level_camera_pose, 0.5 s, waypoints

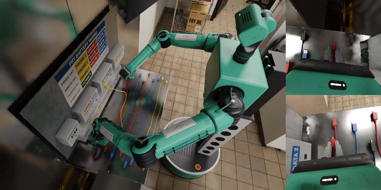R -58 1018 971, 11 79 61, 98 1 -18, 14. L -231 1013 313, -20 79 -58, -94 0 33, 14. Base. Camera 1043, 4 79 61, 100 -5 0
R485755493511579561598501482014 L442753328480579442406500533014 B500500500

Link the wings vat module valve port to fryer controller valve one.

R492735482485579560597501523000 L464721348452579461437500577000
